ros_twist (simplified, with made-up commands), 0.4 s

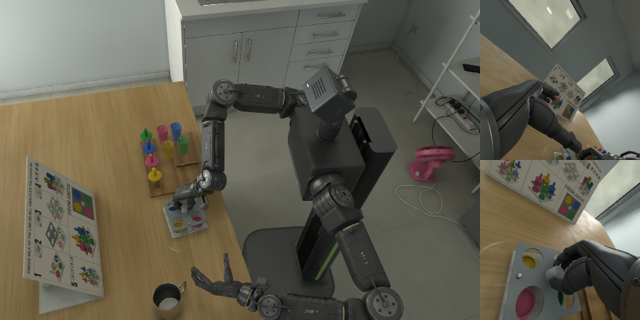R 515 46 78, 0 2 -100, 94 -33 -1, 18, tips 12 24 104, 20 54 105, 5 54 105, -8 35 48, -18 35 43. L 449 335 230, 35 -94 0, -94 -35 0, 81, tips 13 10 103, 18 -89 104, 3 -90 105, -11 -90 102, -24 -88 86. Base. Camera 503 797 1260, -14 -62 -77, -99 13 8

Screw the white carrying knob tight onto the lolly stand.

right_twist: {linear: {x: 0.001, y: 0.000, z: -0.001}, angular: {x: 0.00, y: 0.00, z: 1.13}}
right_gripper: {position: 0.024}
right_thumb: {thumb_x: -0.002, thumb_y: -0.020, thumb_z: 0.003}
right_index: {index_x: 0.000, index_y: 0.015, index_z: 0.001}
right_middle: {middle_x: 0.000, middle_y: 0.013, middle_z: 0.001}
right_ring: {ring_x: 0.000, ring_y: -0.004, ring_z: 0.000}
right_little: {little_x: 0.000, little_y: 0.000, little_z: 0.000}
left_twist: {linear: {x: 0.000, y: -0.001, z: 0.000}, angular: {x: 0.00, y: 0.00, z: 0.00}}
left_gripper: {position: 0.081}
left_thumb: {thumb_x: 0.000, thumb_y: 0.000, thumb_z: 0.000}
left_index: {index_x: 0.000, index_y: 0.000, index_z: 0.000}
left_middle: {middle_x: 0.000, middle_y: 0.000, middle_z: 0.000}
left_ring: {ring_x: 0.000, ring_y: 0.000, ring_z: 0.000}
left_little: {little_x: 0.000, little_y: 0.000, little_z: 0.000}
cmd_vel: {linear: {x: 0.000, y: 0.000}, angular: {z: 0.000}}
